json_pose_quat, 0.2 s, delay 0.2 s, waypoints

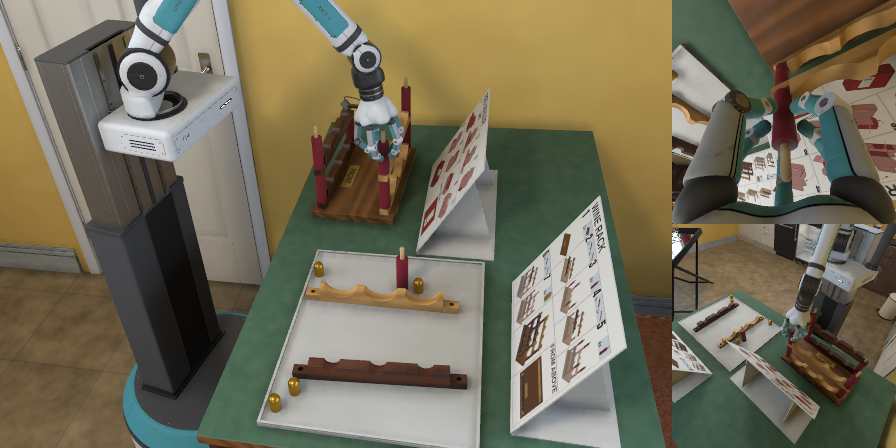R 562 212 212, 18 -3 -98, 95 28 16, 35, tips 0 -26 146, 24 -8 146, 15 20 146, -15 20 146, -24 -8 146. Base. Camera 1048 -1117 1043, -35 72 -60, 92 38 -7
{"arm": {"position": [0.562, 0.212, 0.212], "rotation": [0.080, 0.599, 0.796, 0.041], "gripper": 0.035, "thumb": [0.000, -0.026, 0.146], "index": [0.024, -0.008, 0.146], "middle": [0.015, 0.020, 0.146], "ring": [-0.015, 0.020, 0.146], "little": [-0.024, -0.008, 0.146]}, "base": [0.000, 0.000, 0.000]}

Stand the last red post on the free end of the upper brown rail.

{"arm": {"position": [0.561, 0.212, 0.212], "gripper": 0.047, "thumb": [0.000, -0.031, 0.146], "index": [0.029, -0.010, 0.147], "middle": [0.019, 0.026, 0.146], "ring": [-0.018, 0.025, 0.146], "little": [-0.030, -0.009, 0.146]}, "base": [0.000, 0.001, 0.000]}
